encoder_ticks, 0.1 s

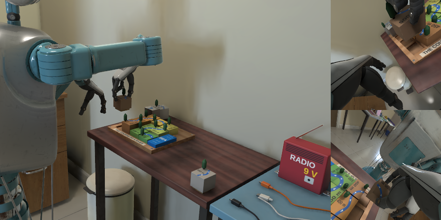R joints 106 16 -99 70 129 -102 -117, 477 -91 145, 0 0 -100, -99 14 0, 30, tips 14 15 124, 15 77 125, 7 45 63. L joints 27 -11 -32 121 -18 -115 22, 435 44 58, -17 0 -99, -99 0 17, 96, tips 15 12 123, 21 -106 124, 4 -106 125. Torso joints 214. Base. Camera -431 -1052 559, 73 60 -33, 64 -76 5
3255,2231,923,2842,3515,893,715,30,14,15,124,15,77,125,7,45,63,2357,1918,1685,3425,1845,736,2300,96,15,12,123,21,-106,124,4,-106,125,214,0,0,2048

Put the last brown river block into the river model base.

3218,2218,917,2827,3485,908,693,15,16,32,121,16,60,122,7,45,63,2357,1918,1686,3426,1845,736,2300,96,15,12,123,21,-106,124,4,-106,125,214,0,0,2048
